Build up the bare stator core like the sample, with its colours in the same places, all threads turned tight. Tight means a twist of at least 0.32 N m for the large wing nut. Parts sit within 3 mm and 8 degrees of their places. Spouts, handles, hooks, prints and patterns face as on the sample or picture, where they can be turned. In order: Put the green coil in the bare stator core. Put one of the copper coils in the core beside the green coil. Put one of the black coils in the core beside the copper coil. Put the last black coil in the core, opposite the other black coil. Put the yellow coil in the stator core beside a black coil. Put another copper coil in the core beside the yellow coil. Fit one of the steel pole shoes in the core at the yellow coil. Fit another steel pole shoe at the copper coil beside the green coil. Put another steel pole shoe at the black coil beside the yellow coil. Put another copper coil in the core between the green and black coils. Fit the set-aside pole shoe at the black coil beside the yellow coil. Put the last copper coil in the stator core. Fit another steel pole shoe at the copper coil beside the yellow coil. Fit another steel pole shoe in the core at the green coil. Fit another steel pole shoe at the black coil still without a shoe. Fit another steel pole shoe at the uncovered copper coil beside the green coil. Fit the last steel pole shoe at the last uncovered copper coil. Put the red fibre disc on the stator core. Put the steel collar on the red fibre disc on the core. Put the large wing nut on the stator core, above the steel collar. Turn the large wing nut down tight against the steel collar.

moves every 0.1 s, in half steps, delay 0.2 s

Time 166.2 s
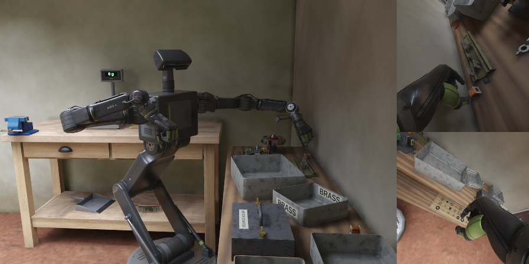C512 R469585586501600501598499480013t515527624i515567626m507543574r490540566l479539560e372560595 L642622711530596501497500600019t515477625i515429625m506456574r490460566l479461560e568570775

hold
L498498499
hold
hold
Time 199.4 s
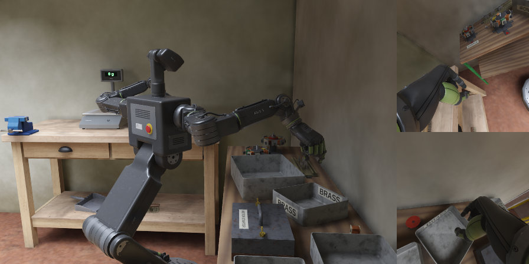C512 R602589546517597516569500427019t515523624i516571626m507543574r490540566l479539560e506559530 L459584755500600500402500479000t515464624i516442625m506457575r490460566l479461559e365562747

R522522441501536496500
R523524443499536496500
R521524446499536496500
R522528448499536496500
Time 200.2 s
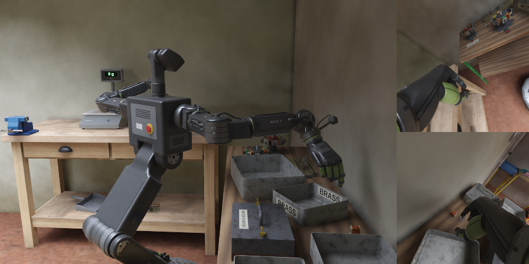C512 R612601520529595506520500402019t515523624i516571626m507543574r490540566l479539560e516559532 L459585755500600500402500478000t515464624i516442625m506457575r490460566l479461559e364562746

R519550452498534494500
R516560457498534494500
R515568466499532496500
R509556481498522499500
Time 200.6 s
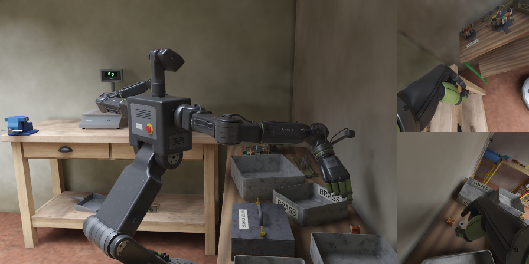C512 R617611508533595498494500400019t515523624i516571626m507543574r490540566l479539560e526561536 L459585755500600500402500478000t515464624i516442625m506457575r490460566l479461559e364562746

R502536493498510499500
R499516498
R499502502
hold
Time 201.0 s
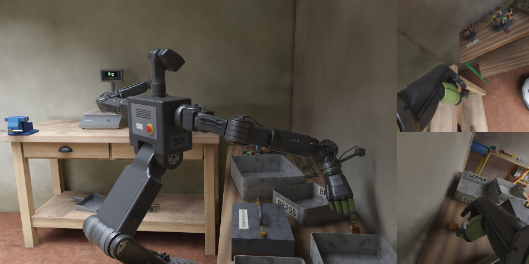C512 R619624502533594492477500403019t515523624i516571626m507543574r490540566l479539560e534562540 L459585755500600500402500478000t515464624i516442625m506457575r490460566l479461559e364562746

R499498502500502500500
R501498502
hold
hold
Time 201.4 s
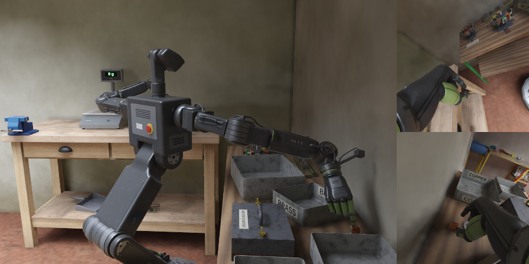C512 R619624502534594492476500403019t515523624i516571626m507543574r490540566l479539560e534562540 L459585755500600500402500478000t515464624i516442625m506457575r490460566l479461559e364562746

hold
R499496504 L501502504
R500494506 L502502506
hold
hold
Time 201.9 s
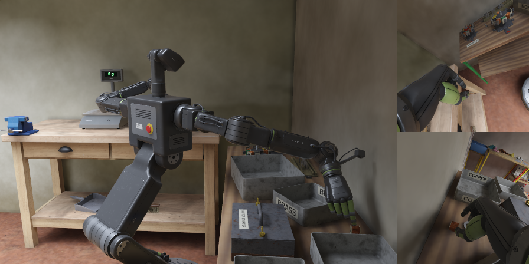C512 R619624502534594492476500403019t515523624i516571626m507543574r490540566l479539560e534562540 L459585755500600500402500478000t515464624i516442625m506457575r490460566l479461559e365562746

hold
R503508503500498500500
R506520505
R508530506
R506534507
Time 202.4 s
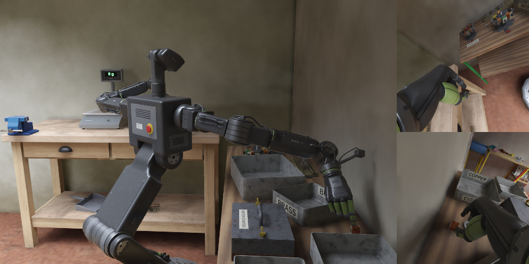C512 R619625502534594492476500403019t515523624i516571626m507543574r490540566l479539560e534562540 L459585755500600500402500478000t515464624i516442625m506457575r490460566l479461559e365562746

R503528503
R501518502
R499506502
hold
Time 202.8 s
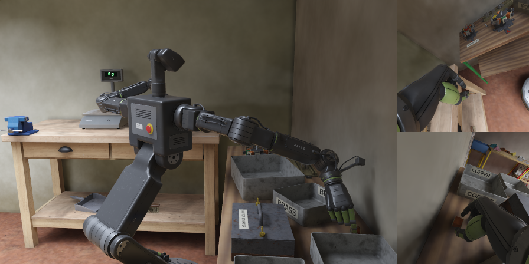C512 R621632503534594492477500403019t515523624i516571626m507543574r490540566l479539560e538563542 L459585755500600500402500478000t515464624i516442625m506457575r490460566l479461559e365562746

hold
Rt500506500i499495500
hold
Rt500506500i500494500
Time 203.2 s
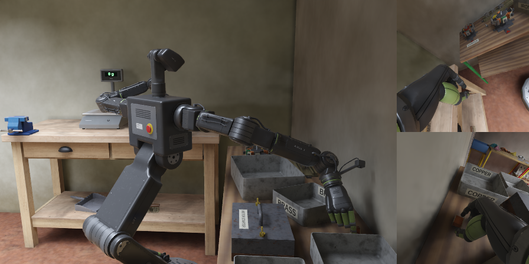C512 R620633503534594492477500403019t515523624i515571626m507543574r490540566l479539560e538563543 L459585755500600500402500478000t515464624i516442625m506457575r490460566l479461559e365562746

Rt500505500i501494500
Rt500502500i500496500
Rt501507498i501492498m500500499r500500499l500500499
Rt501515495i502484494m500500497r500500497l500500497
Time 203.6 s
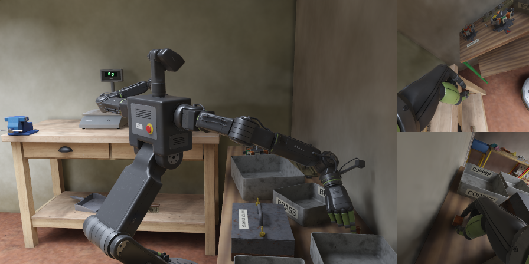C512 R620633503534594492477500403010t515529625i515565626m507543574r490540566l479539560e538563542 L459585755500600500402500478000t515464624i516442625m506457575r490460566l479461559e365562746

Rt502522492i504479491l501500497
Ri504480492m500500497r500500497
Rt502522493i503480493m500500497r500500497l501501497
Rm500500497r500500497
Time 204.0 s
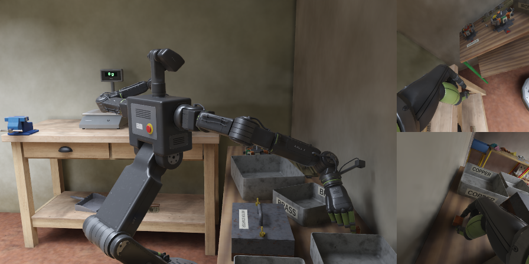C512 R620633503534594492477500403008t515530624i516563625m507543572r490540563l479539557e538563542 L459585755500600500402500478000t515464624i516442625m506457575r490460566l479461559e365562746

Rm500500497r500500497l500500498
Rm500500497r500500497l500500498
R501496502
R501484504500498500500m500500497r500501498l500501498
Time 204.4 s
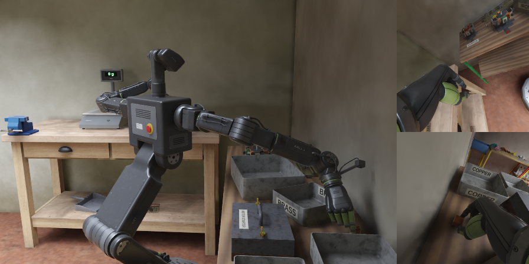C512 R620633503534594492477500403008t515530624i515563625m507544568r490540560l479539554e538563543 L459585755500600500402500478000t515464624i516442625m506457575r490460566l479461559e365562746

R500468508500496500500
R494446523500486500500e464500477
R490430545501476502500m500501498r499501499l500501499e448498467
R485430563499470502500 L499500502
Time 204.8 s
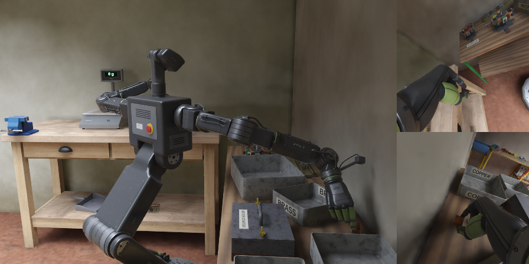C512 R621629504534594493479500402008t515531624i515563625m507544565r491541557l479540552e537563542 L459585755500600500402500478000t515464624i516442625m506457575r490460566l479461559e365562746

R486438577499466502500
R485450588501462502500r500502499
R484460593501462504500
R482466593501462504500
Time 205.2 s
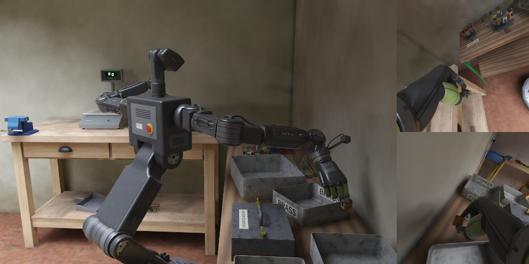C512 R617614519533594500503499400008t515531624i515563625m507545563r490541557l478541551e526561536 L459585755500600500402500478000t515464624i516442625m506457575r490460566l479461559e365562746

R483470595501462502500
R483474595501462502500e484504494
R483476597501464504500
R483478597499464504500
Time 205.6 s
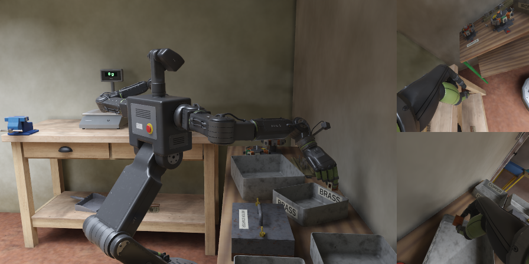C512 R614608536531595508528499404008t515531624i515563625m507545563r490543556l478541551e518560533 L459585755500600500402500478000t515464624i516442625m506457575r490460566l479461559e365562746

R481480598499462502500
R481482598501462502500
R481482598501462502500
R481484598499462502500e514506504
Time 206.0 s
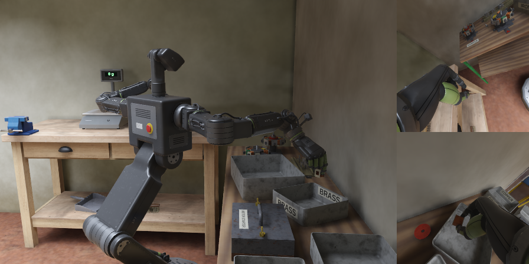C512 R609603560525595516556499417008t515531624i515563625m507545563r490543556l478541551e517560533 L459585755500600500402500478000t515464624i516442625m506457575r490460566l479461559e365562746

R481486598499464502500
R483488597501464502500
R484490599501462502500
R481492598499462502500
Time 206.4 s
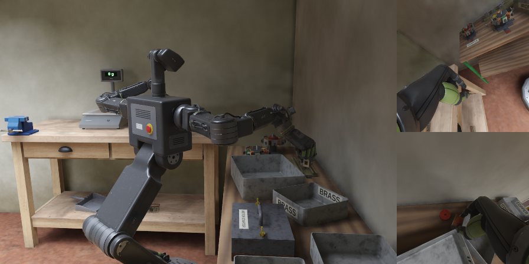C512 R604599582519596521577499436008t515531624i515563625m507545563r490543556l478541551e520560534 L459585756500600500402500478000t515464624i516442625m506457575r490460566l479461559e365562746

R481494598499462502500
R483494597500464500500
R484496599500464500500
R482498599498462501500
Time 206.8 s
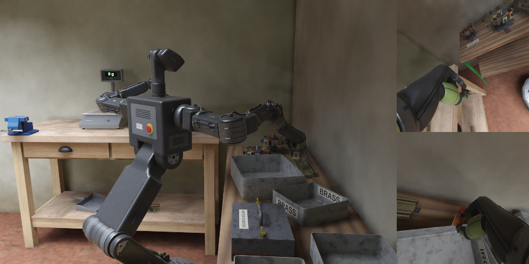C512 R600598603511596524592499461008t515531624i515563625m507545563r490543556l478541551e527560537 L459585756500600500402500478000t515464624i516442625m506457575r490460566l479461559e365562746

R483500597498462501500
R483502595498464501500
R483504595498464501500
R485506594500462500500
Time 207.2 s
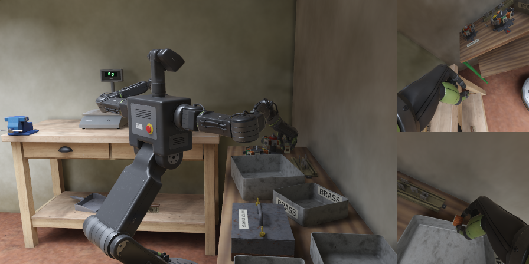C512 R596598624504597525599499488008t515531624i515563625m507545563r490543556l478541551e539560543 L459585756500600500402500478000t515464624i516442625m506457575r490460566l479461559e365562746

R484508593499462498500
R483514591498464499500
R485518590498464499500
R485524588499462498500e543506554
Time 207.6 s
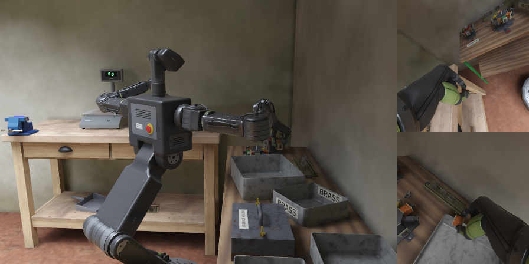C512 R591600645498597523599498516008t515531624i515563625m507545563r490543556l478541551e551562553 L459585756500600500402500478000t515464624i516442625m506457575r490460566l479461559e365562746

R484534580499464498500e538502549
R487548560499470498500e524508539
R493560538500476500500
R497554518500486500500
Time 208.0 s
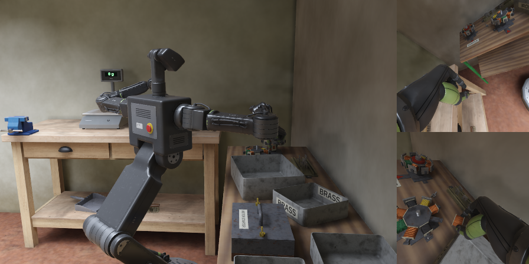C512 R588607664493598521591497542008t515531624i515563625m507545563r490543556l478541551e560563565 L459585756500600500402500478000t515464624i516442625m506457575r490460566l479461559e365562746

R497540505
R499520498
hold
hold
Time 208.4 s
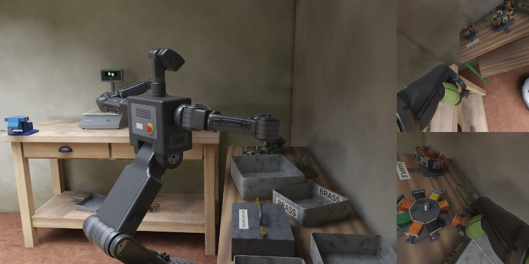C512 R587618667492598519586497550008t515531624i515563625m507545563r490543556l478541551e562566568 L459585756500600500402500478000t515464624i516442625m506457575r490460566l479461559e365562746

hold
hold
R499498498
R499498496
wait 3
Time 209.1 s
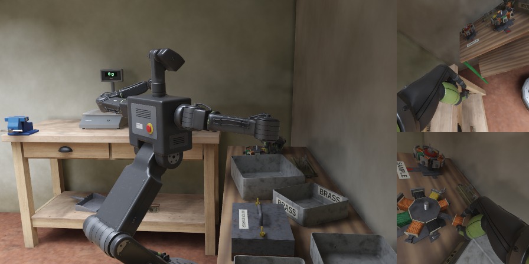C512 R587618667492598520587497550008t515531624i515563625m507545563r490543556l478541551e562566568 L459585756500600500402500478000t515464624i516442625m506457575r490460566l479461559e365562746

R499500502502500499500
R495500506
R493498506
R495498506
R498502507
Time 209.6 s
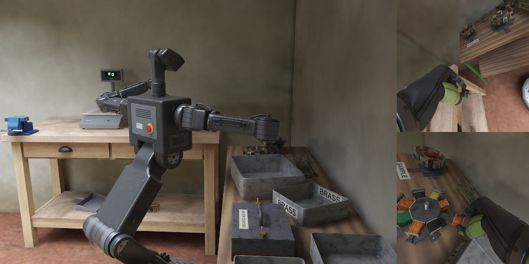C512 R587618667492598521587497550008t515531624i515563625m507545563r490543556l478541551e562567568 L459585756500600500402500478000t515464624i516442625m506457575r490460566l479461559e365562746

R500506506502498501500
R502504506508490506500
R502504506512482511500
R500502506514480512500
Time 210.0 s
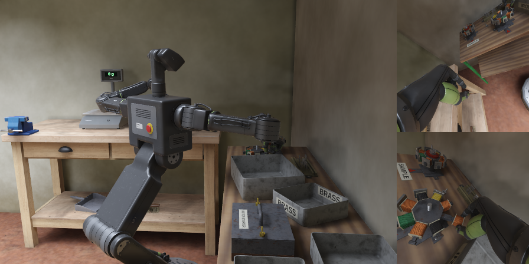C512 R586618669492597521586496550008t515530624i515563625m507545563r490543556l478541551e563567569 L459585756500600500402500478000t515464624i516442625m506457575r490460566l479461559e365562746

R500502506514482512500
R495502504509490508500
R492500500
R493500504500504500500
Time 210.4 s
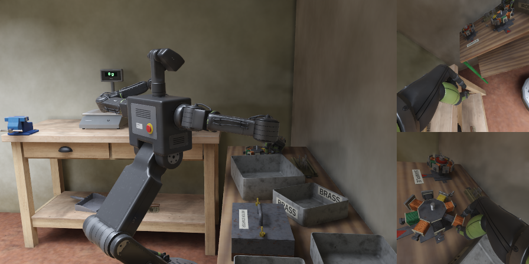C512 R586619671480594529579498561008t515530624i515563625m507545563r490543556l478541551e561567566 L459585756500600500402500478000t515464624i516442625m506457575r490460566l479461559e365562746

R496500507500508500500
R491498511500502500500
R486500515500496500500
R486500517500496500500
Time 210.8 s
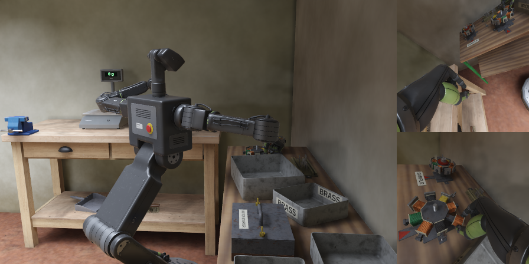C512 R585619672480593530580498560008t515531624i515564625m507545563r490543556l478541551e561567567 L459585756500600500402500478000t515464624i516442625m506457575r490460566l479461559e365562746

R488500516
R491500511
R493500506
hold
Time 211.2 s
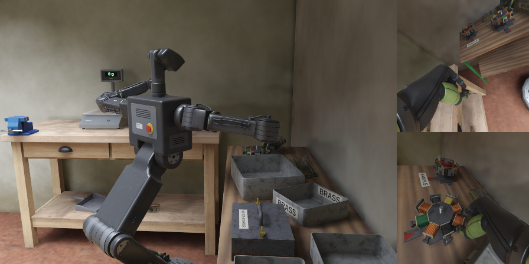C512 R583619675479593530579498562008t515531624i515564625m507545563r490543556l478541551e563568569 L459585756500600500402500478000t515464624i516442625m506457575r490460566l479461559e365562746

R498500501
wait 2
Rt502511497i502489497
Rt501500500i500499500
Rt500498500i500502500
Rt500497500i500503500
hold
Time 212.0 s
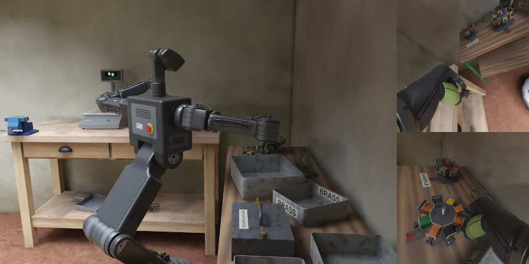C512 R581619676479593530579498562010t515529624i515565626m507545563r490543556l478541551e563568570 L459585756500600500402500478000t515464624i516442625m506457575r490460566l479461559e365562746

hold
R500492500m500499504r500499504l500500502
R500480500m500498507l500499503
R507466502499496498500m499498507r500497504l501498506
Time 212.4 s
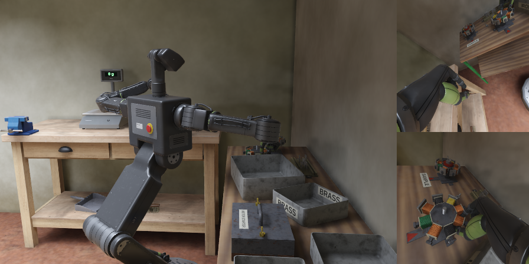C512 R581619676479593530579498562014t515527624i515567626m507545563r490543556l478541551e563568570 L459585756500600500402500478000t515464624i516442625m506457575r490460566l479461559e365562746

R518456505497492497500m499500506r500499505
R536458514492484494500t500491500i500507500r500499505l500500503
R559470524489474491500m500501503r500501503l500500502
R576484531489470491500r500500502l500500502e525494555
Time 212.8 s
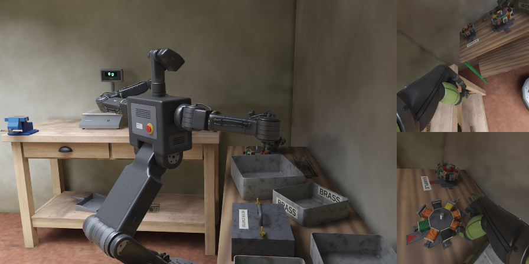C512 R584612677479594527576498565014t515527624i515568626m506543571r490540563l479539557e564567571 L459585756500600500402500478000t515464624i516442625m506457575r490460566l479461559e365562746

R581494534488468489500t500498500e526496565
R583500534490468486500m500500501e523500570
R583504532490468486500r500500501e521502575
R583508532491468484500
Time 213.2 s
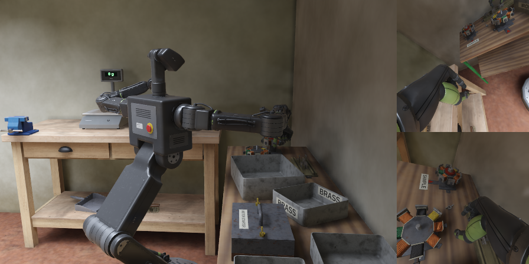C512 R601609684482597515559499581025t515518624i515575626m506543574r490540565l478539559e569566583 L460585756500600500402500478000t515464624i516442625m506457575r490460566l479461559e364562746

R582516530491468484500
R580524528493470483500
R575532526495470483500
R558536518496476487500
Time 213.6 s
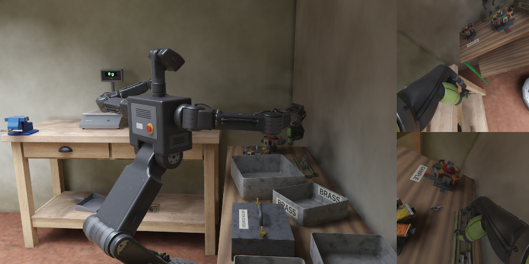C512 R619612691490599505538499592025t515518624i515575626m506543574r490540566l478539559e573567601 L460585756500600500402500478000t515464624i516442625m506457575r490460566l479461559e365562746

R532536509497486490500
R513524500500492494500
R503508497
hold
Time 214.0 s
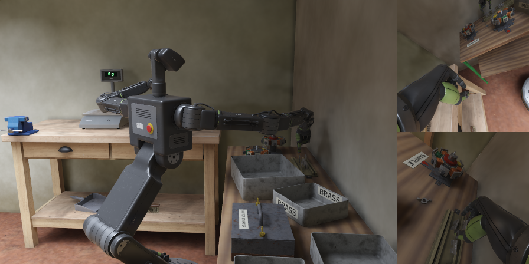C512 R630620695498600501524499597025t515518624i515575626m506543574r490540566l478539559e573571618 L460585756500600500402500478000t515464624i516442625m506457575r490460566l479461559e364562746

hold
hold
R501508498
R503518497501500498500
